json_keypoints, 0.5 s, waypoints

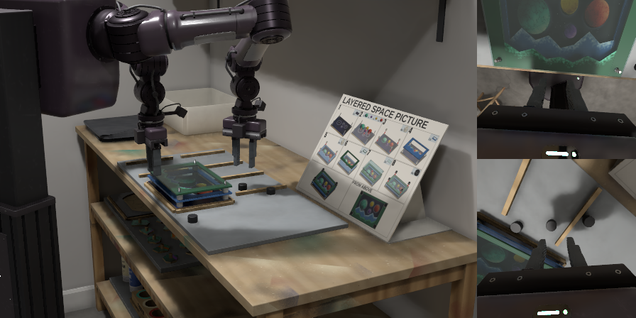R 431 -279 97, -1 0 -100, 16 -99 0, 35. L 246 -116 96, 2 -1 -100, -50 -87 0, 34. Base. Camera -976 -1242 609, 79 55 -28, 57 -82 0
{"right": {"points": [432.6, -278.9, 216.9, 426.7, -251.9, 96.9, 435.4, -306.1, 96.9]}, "left": {"points": [243.2, -115.3, 216.0, 232.6, -140.0, 95.9, 259.5, -92.9, 96.1]}, "base": [0.0, 0.0, 0.000]}

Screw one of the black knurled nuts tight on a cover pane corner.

{"right": {"points": [455.1, -347.3, 215.8, 435.6, -328.4, 95.7, 475.8, -365.9, 95.9]}, "left": {"points": [242.6, -114.9, 216.3, 232.1, -139.6, 96.2, 259.0, -92.5, 96.4]}, "base": [-0.1, -0.2, 0.000]}
